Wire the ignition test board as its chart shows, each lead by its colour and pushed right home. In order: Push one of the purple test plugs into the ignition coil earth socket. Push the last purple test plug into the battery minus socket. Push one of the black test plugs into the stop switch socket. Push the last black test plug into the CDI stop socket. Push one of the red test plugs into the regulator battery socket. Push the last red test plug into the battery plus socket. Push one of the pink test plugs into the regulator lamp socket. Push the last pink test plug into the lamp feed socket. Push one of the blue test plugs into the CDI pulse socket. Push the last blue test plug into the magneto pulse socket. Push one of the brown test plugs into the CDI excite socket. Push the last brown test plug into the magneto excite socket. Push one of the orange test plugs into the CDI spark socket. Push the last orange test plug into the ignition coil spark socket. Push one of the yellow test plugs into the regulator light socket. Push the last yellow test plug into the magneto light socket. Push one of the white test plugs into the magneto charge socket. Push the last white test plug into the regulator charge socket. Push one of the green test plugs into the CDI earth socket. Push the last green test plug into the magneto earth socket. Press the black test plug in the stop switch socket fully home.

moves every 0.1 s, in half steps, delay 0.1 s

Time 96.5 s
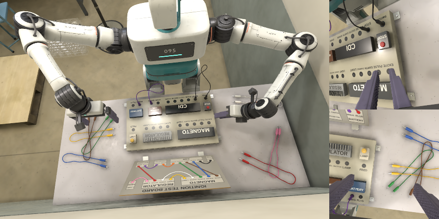C568 R412691314500600500400500494128e371611376 L549725327453586519587549497022e622657376

L538506441464560493500
L538510439467562492500
L538512439469562492500
L538514439471564491500
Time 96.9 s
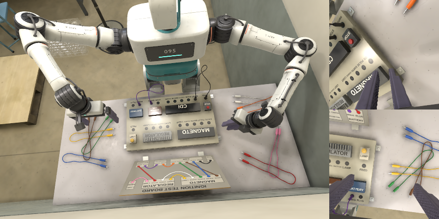C568 R412691314500600500400500494128e371612376 L557726313464592514576538447022e618656369

L540516439471564491500
L540520439474564490500e477498466
L540522439476566488500e474496462
L539520437479566487500
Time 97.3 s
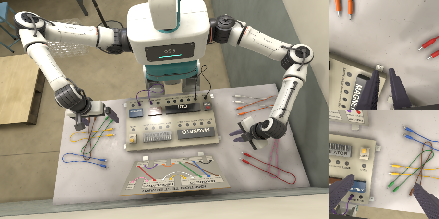C568 R412691314500600500400500494128e371612376 L566730300476597510543520412022e613657361

L538520439481566488500
L538518439483566486500
L541518437486568485500
L538520439486566485500
